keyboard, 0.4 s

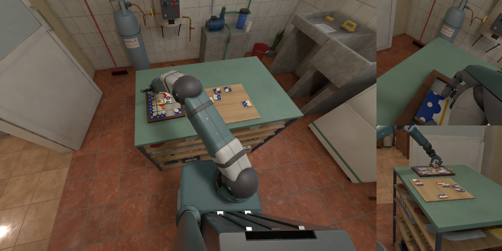R -271 693 649, -30 95 -7, -21 0 98, 29, tips 16 17 108, 16 77 108, 6 45 63. Base. Camera 723, 0 87 50, 100 0 0

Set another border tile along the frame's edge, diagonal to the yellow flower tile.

> a2 f11 e1 j1 x15
